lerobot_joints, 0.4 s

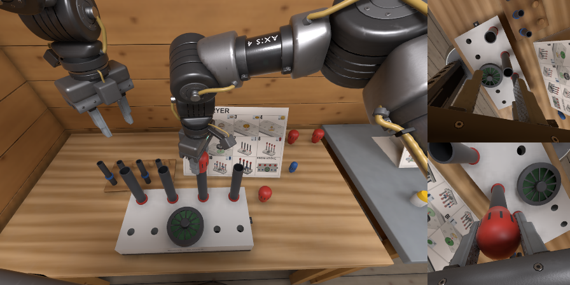R joints 114 -14 -105 89 -68 24 118, 438 95 280, -1 1 -100, -97 24 1, 46. L joints 144 38 -118 126 -73 37 54, 410 268 424, 0 1 -100, 87 -49 0, 44. Torso joints 820. Base. Camera 130 12 696, 68 10 -73, 14 -99 0
{"right_j1.pos": 114.0, "right_j2.pos": -13.8, "right_j3.pos": -105.3, "right_j4.pos": 89.2, "right_j5.pos": -68.3, "right_j6.pos": 23.8, "right_j7.pos": 118.4, "right_grip.pos": 42, "left_j1.pos": 143.8, "left_j2.pos": 37.9, "left_j3.pos": -118.1, "left_j4.pos": 125.7, "left_j5.pos": -72.8, "left_j6.pos": 37.3, "left_j7.pos": 53.6, "left_grip.pos": 40, "t1.pos": 819.5, "forward.pos": 0.0, "left.pos": 0.0, "turn_left.pos": 0.0}

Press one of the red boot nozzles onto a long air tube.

{"right_j1.pos": 113.2, "right_j2.pos": -13.9, "right_j3.pos": -105.7, "right_j4.pos": 89.2, "right_j5.pos": -68.1, "right_j6.pos": 23.0, "right_j7.pos": 118.4, "right_grip.pos": 55, "left_j1.pos": 143.8, "left_j2.pos": 38.0, "left_j3.pos": -118.1, "left_j4.pos": 125.7, "left_j5.pos": -72.8, "left_j6.pos": 37.3, "left_j7.pos": 53.6, "left_grip.pos": 40, "t1.pos": 819.6, "forward.pos": 0.0, "left.pos": 0.0, "turn_left.pos": 0.0}
